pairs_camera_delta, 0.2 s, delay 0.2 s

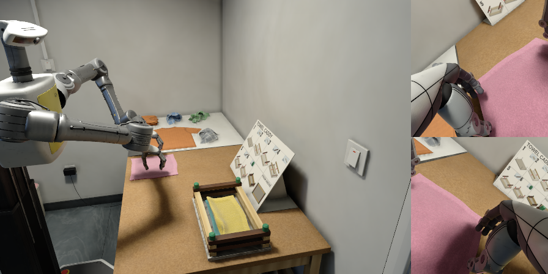R -269 152 1481, 3 92 39, 98 -10 16, 54, tips 13 16 134, 25 86 135, 6 86 135, -11 86 132. L -309 77 1663, 3 92 39, -98 11 -17, 54, tips 13 -15 134, 25 -86 135, 6 -86 135, -11 -87 131. Base. Camera 771, -2 -92 -39

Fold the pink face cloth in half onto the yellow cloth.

R: position x=+0 y=+20 z=+8 rotation rx=+0.2 ry=+0.2 rz=-0.5 grip=+1 thumb thumb_x=+0 thumb_y=+0 thumb_z=+0 index index_x=+0 index_y=+0 index_z=+0 ring ring_x=+0 ring_y=+0 ring_z=+0 | L: position x=+0 y=+20 z=+9 rotation rx=+0.3 ry=+0.3 rz=-0.6 grip=-1 thumb thumb_x=+0 thumb_y=+0 thumb_z=+0 index index_x=+0 index_y=+0 index_z=+0 middle middle_x=+0 middle_y=+0 middle_z=+0 ring ring_x=+0 ring_y=+0 ring_z=+0 | base forward=+0 left=+0 turn_left=+0.0
